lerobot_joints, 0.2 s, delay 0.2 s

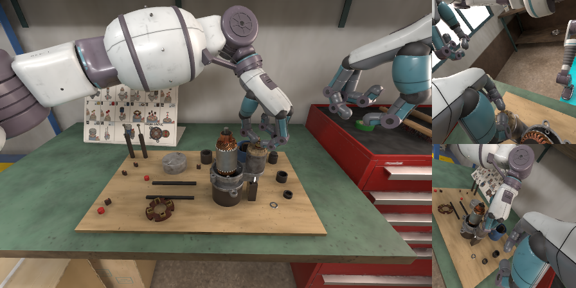R joints 4 110 58 127 106 -65 23, 570 -239 297, 0 0 -100, 84 54 0, 7, tips 24 39 134, 26 78 136, 9 54 93. L joints 134 22 -85 89 129 -83 -58, 651 -94 198, 0 6 -100, 60 80 5, 0, tips 24 -43 133, 27 -71 135, 9 -55 80. Torso joints 324. Base. Camera 256 2 437, 86 2 -52, 2 -100 0
{"right_j1.pos": 4.3, "right_j2.pos": 110.1, "right_j3.pos": 58.2, "right_j4.pos": 126.8, "right_j5.pos": 106.2, "right_j6.pos": -65.2, "right_j7.pos": 23.5, "right_grip.pos": 6, "right_thumb_x.pos": 24.1, "right_thumb_y.pos": 39.0, "right_thumb_z.pos": 133.5, "right_index_x.pos": 26.2, "right_index_y.pos": 77.6, "right_index_z.pos": 135.7, "right_middle_x.pos": 8.8, "right_middle_y.pos": 54.3, "right_middle_z.pos": 92.5, "left_j1.pos": 133.7, "left_j2.pos": 22.4, "left_j3.pos": -84.6, "left_j4.pos": 89.1, "left_j5.pos": 128.8, "left_j6.pos": -82.7, "left_j7.pos": -57.5, "left_grip.pos": 0, "left_thumb_x.pos": 23.7, "left_thumb_y.pos": -43.2, "left_thumb_z.pos": 133.1, "left_index_x.pos": 27.1, "left_index_y.pos": -71.2, "left_index_z.pos": 135.0, "left_middle_x.pos": 8.9, "left_middle_y.pos": -54.9, "left_middle_z.pos": 79.8, "t1.pos": 323.9, "forward.pos": 0.0, "left.pos": 0.0, "turn_left.pos": 0.0}

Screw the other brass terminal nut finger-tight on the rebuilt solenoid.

{"right_j1.pos": 4.2, "right_j2.pos": 110.1, "right_j3.pos": 58.1, "right_j4.pos": 126.9, "right_j5.pos": 106.0, "right_j6.pos": -65.0, "right_j7.pos": 23.6, "right_grip.pos": 6, "right_thumb_x.pos": 24.2, "right_thumb_y.pos": 39.0, "right_thumb_z.pos": 133.5, "right_index_x.pos": 26.0, "right_index_y.pos": 77.5, "right_index_z.pos": 135.6, "right_middle_x.pos": 8.8, "right_middle_y.pos": 54.4, "right_middle_z.pos": 92.7, "left_j1.pos": 136.7, "left_j2.pos": 26.8, "left_j3.pos": -88.1, "left_j4.pos": 95.8, "left_j5.pos": 123.7, "left_j6.pos": -71.0, "left_j7.pos": -39.6, "left_grip.pos": 1, "left_thumb_x.pos": 23.6, "left_thumb_y.pos": -41.0, "left_thumb_z.pos": 133.0, "left_index_x.pos": 27.1, "left_index_y.pos": -73.4, "left_index_z.pos": 134.6, "left_middle_x.pos": 8.9, "left_middle_y.pos": -54.3, "left_middle_z.pos": 81.4, "t1.pos": 325.9, "forward.pos": -0.1, "left.pos": 0.0, "turn_left.pos": 0.0}
